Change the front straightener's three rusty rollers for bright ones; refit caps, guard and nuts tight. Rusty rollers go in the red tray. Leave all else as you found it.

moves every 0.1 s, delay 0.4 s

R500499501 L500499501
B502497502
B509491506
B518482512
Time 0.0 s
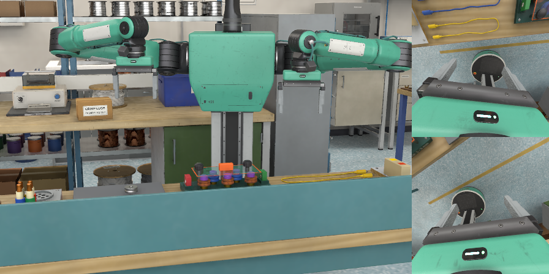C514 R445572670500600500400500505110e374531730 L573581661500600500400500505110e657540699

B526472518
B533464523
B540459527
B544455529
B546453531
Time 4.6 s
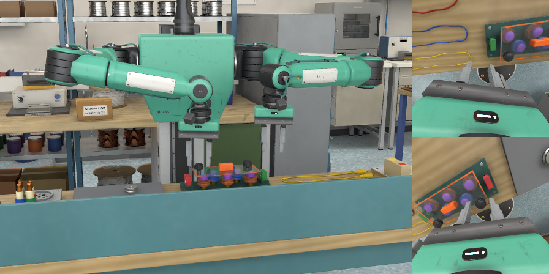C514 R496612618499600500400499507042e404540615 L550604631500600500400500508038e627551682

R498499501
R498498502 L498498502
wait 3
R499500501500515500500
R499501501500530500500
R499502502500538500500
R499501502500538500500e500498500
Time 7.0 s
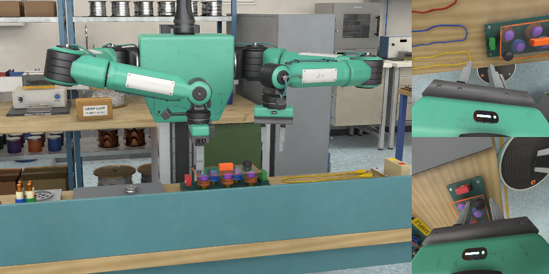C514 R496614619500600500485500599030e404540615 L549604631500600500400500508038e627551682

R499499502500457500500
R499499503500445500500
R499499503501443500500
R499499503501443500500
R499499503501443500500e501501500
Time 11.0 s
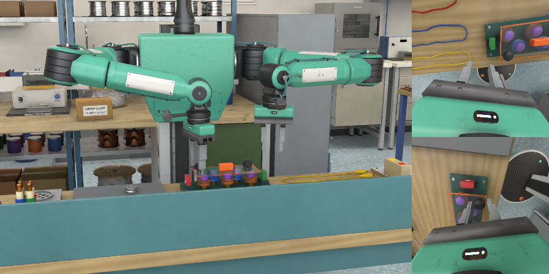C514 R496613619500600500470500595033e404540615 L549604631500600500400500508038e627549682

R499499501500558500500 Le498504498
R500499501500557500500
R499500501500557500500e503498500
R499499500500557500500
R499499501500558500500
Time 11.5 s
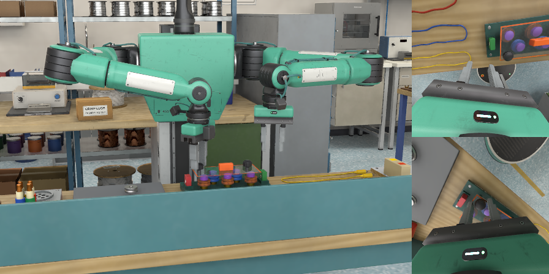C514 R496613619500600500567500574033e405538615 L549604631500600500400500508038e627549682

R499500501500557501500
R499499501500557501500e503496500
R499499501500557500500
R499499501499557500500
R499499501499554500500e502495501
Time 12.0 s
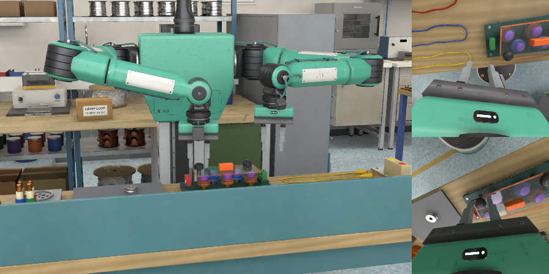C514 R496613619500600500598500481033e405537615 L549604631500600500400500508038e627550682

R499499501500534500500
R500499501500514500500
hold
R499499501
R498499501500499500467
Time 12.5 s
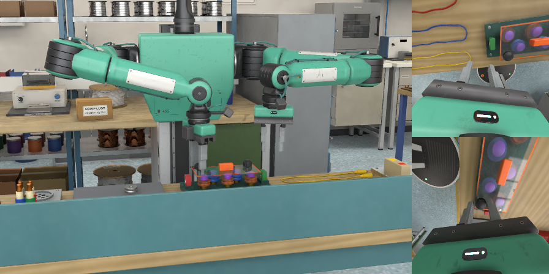C514 R496614619500600500540500408033e406534616 L549604631500600500400500508038e627550682

hold
hold
hold
R499499502500496500500
R499499502500477500500
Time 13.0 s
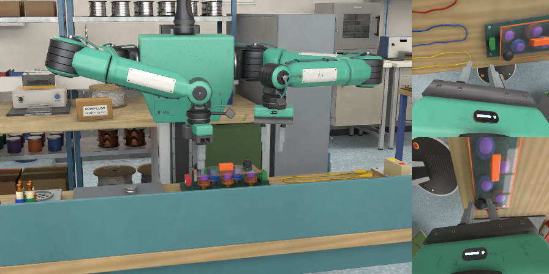C514 R496613619500600500535500406024e406534616 L549604631500600500400500508038e627550682

R499499502501456500500
R499499502501445500500
R499499502501442500500
R499499502501442500500e500505499
R499499502501442500500
R499499502501442500500 L499499501
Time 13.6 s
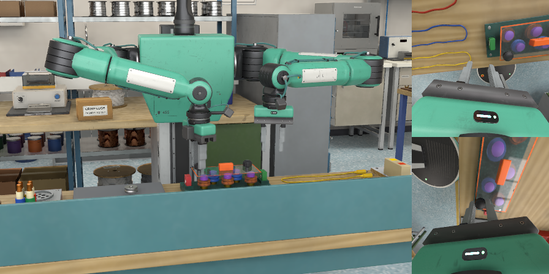C514 R496613619500600500569500428024e405536616 L549604631500600500400500508038e627550682

R498499502501442500500e500502500
R498499502500442500500
R498499502500442500500
R498499502500442500500
R498499502501442500500
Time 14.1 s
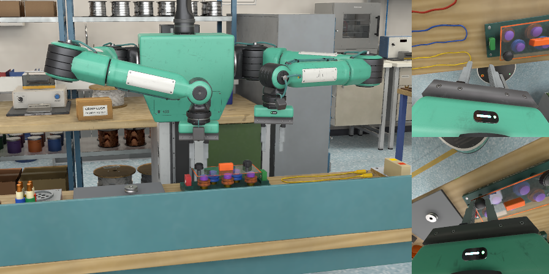C514 R496613619500600500597500523024e405537615 L549604631500600500400500508038e627550682

R498499502501442500500
R498499502500442500500e500501500
R498499502500443500500
R498499502500443500500
R498499501500442500500
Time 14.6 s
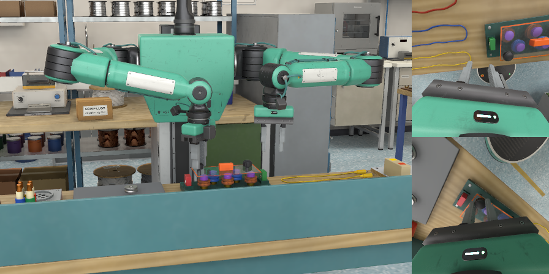C514 R496613619500600500531500595024e404539615 L549604631499600500400500508038e627550682

R498499501500442500500
R498499501500442500500e500502500
R498499501500442500500
R498499501500442500500
R498500501500442500500e501501500
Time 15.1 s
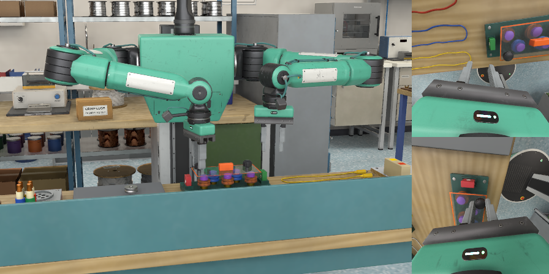C514 R496613619500600500435500576024e404541615 L549604631499600500400500508038e627550682

R498500501500443500500
R498500501500443500500
R498500501500443500500
R498500501500442500500
R498500501500442500500e501501499
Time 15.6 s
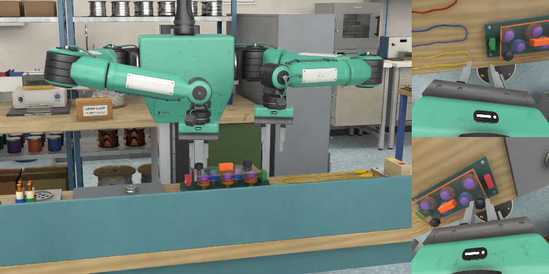C514 R496613619500600500402500482024e404541615 L549604631499600500400500508038e627551682

R498500501500446500500
R499500501500466500500
R499500501500487500500
hold
hold
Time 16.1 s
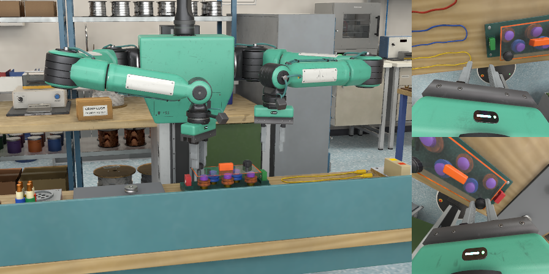C514 R496613619500600500464500407024e404541615 L549604631500600500400500508038e627549682

R498500501500500500510
R498500501501500500509
R499499501
hold
R500499501499504500500
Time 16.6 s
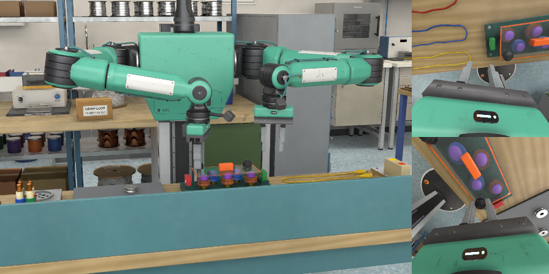C514 R496613619500600500484500401024e404542615 L549604631500600500400500508038e627549682

R499499501499523500500
R499499501500544500500
R499499501500555500500
R499499501500557500500e501498500
R499499501500557500500
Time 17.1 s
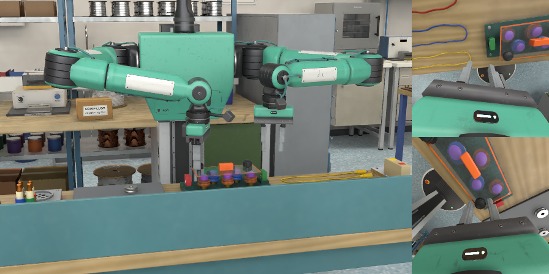C514 R496613619500600500479500402033e404542615 L549604631500600500400500508038e627549682

R499499501500557500500
R499500501500558500500
R499499501500557500500
R499499501500557500500e502498500
R499499501499557500500
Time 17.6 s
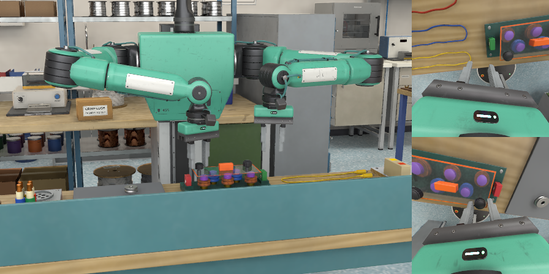C514 R496613619500600500407500463033e404542615 L549604631500600500400500508038e627549682

R500499501499558500500
R499499501500558500500
R499499500500557500500
R499500500500557500500e501498500
R499500501500557500500
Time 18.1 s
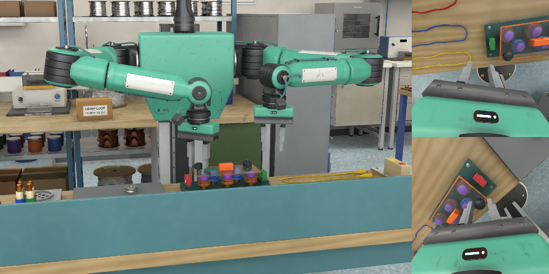C514 R496613619500600500420500560033e404541615 L549604631500600500400500508038e627549682

R499499501500557500500
R499498501499558500500
R499499501499557500500
R499499501500557500500
R499499501500557500500e502498500
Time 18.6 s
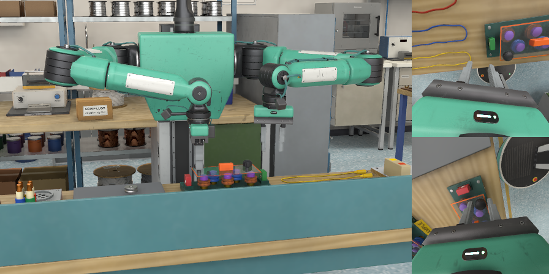C514 R496613619500600500511500599033e404540615 L549604631500600500400500508038e627549682

R499499501500558500500
R500499501500557500500
R499500501500557500500
R499499501500557501500e502496500
R499499501500558501500
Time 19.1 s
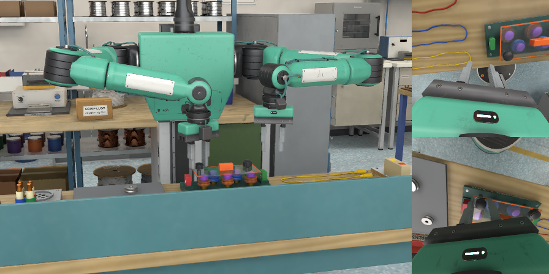C514 R496613619500600500591500542033e404540615 L549604631500600500400500508038e627549682

R500499501499558500500
R499499501499557500500
R499499501500553500500
R499499500500535500500
R499500500500514500500
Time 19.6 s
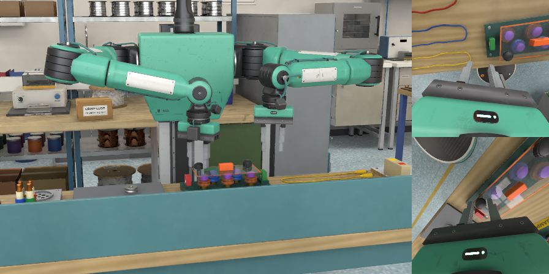C514 R496613619499600500588501453033e405539615 L549604631500600500400500508038e627550682

hold
hold
R499499501500500500467
hold
hold
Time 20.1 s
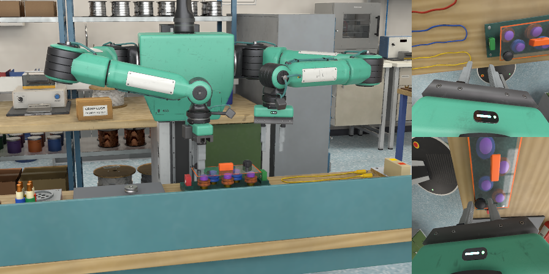C514 R496613619500600500535500406033e405539615 L549604631500600500400500508038e627550682

hold
R499499501500496500500
R499499501500477500500
R499499501500456500500e500499500
R499499501500445500500
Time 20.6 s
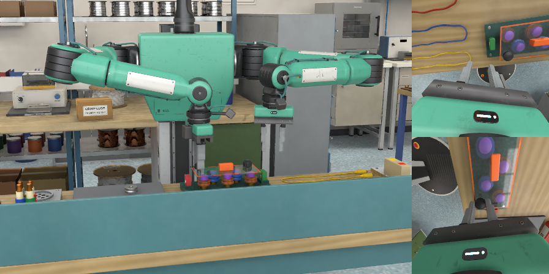C514 R496613619499600500535500406025e405539615 L549604631500600500400500508038e627550682

R499499502500443500500
R499499502500443499500
R499499502501442499500
R499499502501443500500e501502499
R499499502500443500500
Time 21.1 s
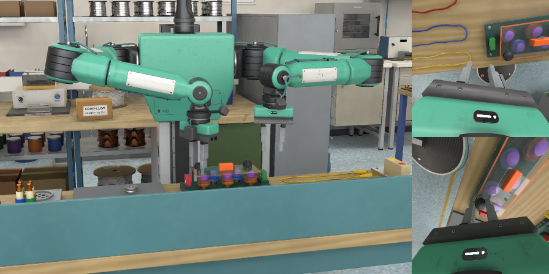C514 R496613619499600500588501453025e405539615 L549604631500600500400500508038e627550682

R498499502500443500500
R498499502500442500500
R498499502501442500500
R498499502501443500500
R498499502501443500500e500501500
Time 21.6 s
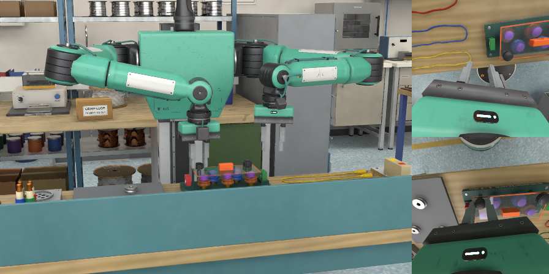C514 R496613619500600500586500551025e405540615 L549604631500600500400500508038e627549682

R498499502501443500500
R498499501501442500500
R498499501501442500500
R498499501501442500500e500501500
R498499501501443500500
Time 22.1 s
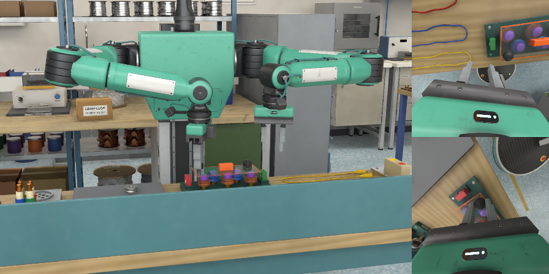C514 R496613619500600500501500600025e404541615 L549604631500600500400500508038e627549682

R498499501501443500500
R498499501501443500500
R498499501500442500500
R498499501500443500500e502499500
R498499501500443500500
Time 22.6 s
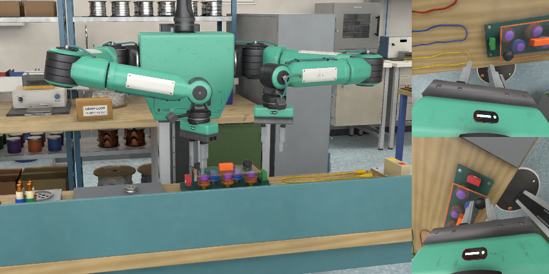C514 R496613619500600500415500552025e404541615 L549604631500600500400500508038e627549682

R498499501500442500500
R498499501500442500500
R499499501500443500500
R499499501500443500500e502498500
R499499501500446500500
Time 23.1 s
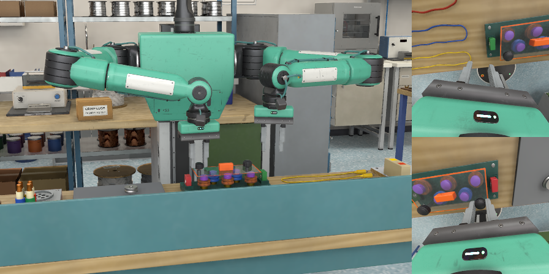C514 R496613619500600500411500454025e404542615 L549604631499600500400500508038e627549682

R499499501500465500500
R499499501500486500500
hold
hold
R499499501500501500510
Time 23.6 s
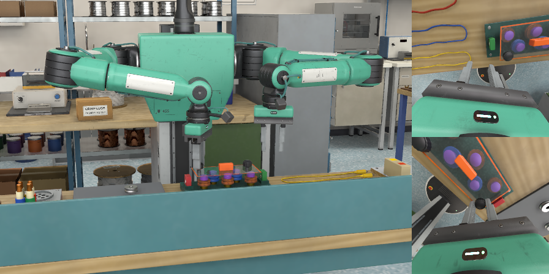C514 R496613619500600500479500402025e404542615 L549604631500600500400500508038e627550682

R499499501500500500508
R499499501500500500500
hold
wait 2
R499499501500504500500
R499499501500523500500
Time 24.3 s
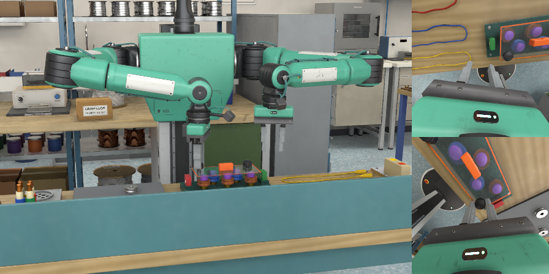C514 R496613619500600500484500401025e404542615 L549604631500600500400500508038e627550682

R499499501500544500500
R499499501500555500500
R499499501499557500500
R499499501499557500500
R499499501500557500500e501497500
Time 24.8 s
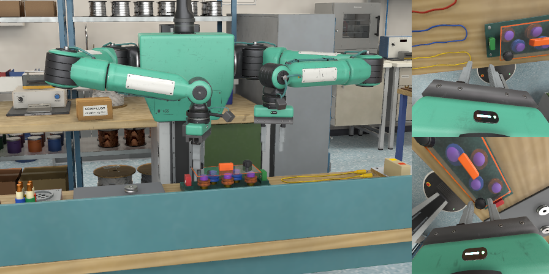C514 R496613619500600500463500407033e404542615 L549604631500600500400500508038e627550682

R499499501500557500500
R499499501500557500500
R499500501500557500500
R499500501500558500500
R499499501499558500500
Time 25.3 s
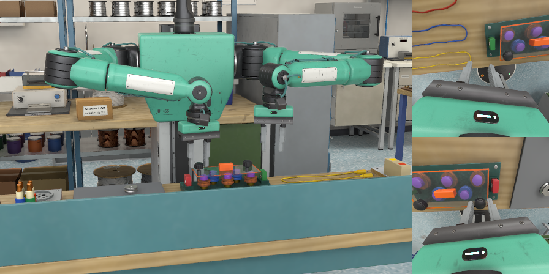C514 R496613619500600500402500483033e404541615 L549604631500600500400500508038e627550682

R499499501499557500500e501497500
R499499501500557500500
R500499501500557500500
R499499501500557500500
R499499500499557500500
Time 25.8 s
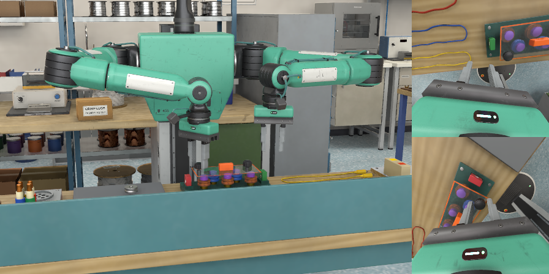C514 R496613619499600500435500576033e404541615 L549604631500600500400500508038e627550682

R499499501499558500500e501497500
R499499501500557500500
R499499501500557500500
R499500501500558500500
R499500501499557500500
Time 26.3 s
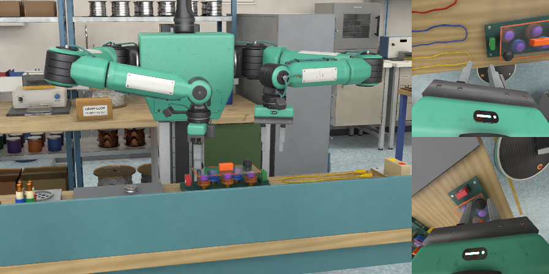C514 R496613619500600500531500595033e404540615 L549604631500600500400500508038e627549682

R499499501500557500500e502497500
R499499501500558500500
R500499501500558500500
R499500501500557500500
R499499501500557500500
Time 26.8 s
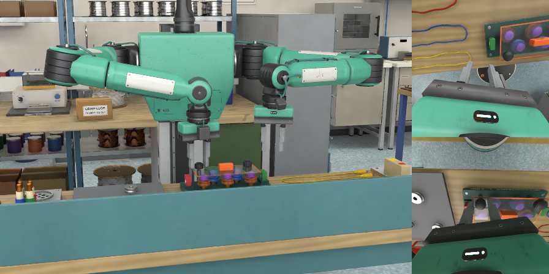C514 R496613619500600500594500533033e404540615 L549604631500600500400500508038e627549682

R499499501500557501500e503496500
R499499501500553501500
R499499500499535500500
hold
R499499501500502500500
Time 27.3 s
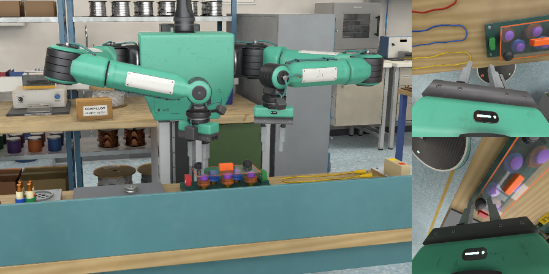C514 R496613619500600500570500429033e405538615 L549604631500600500400500508038e627549682

hold
R500499501500500500467
hold
hold
hold
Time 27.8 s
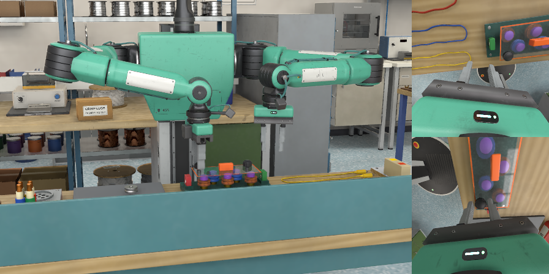C514 R496613619499600500536500407033e405538615 L549604631500600500400500508038e627549682

R499499501500496500500
R499499501500477500500
R499499501500457500500
R499499501500446500500
R499499501500443500500
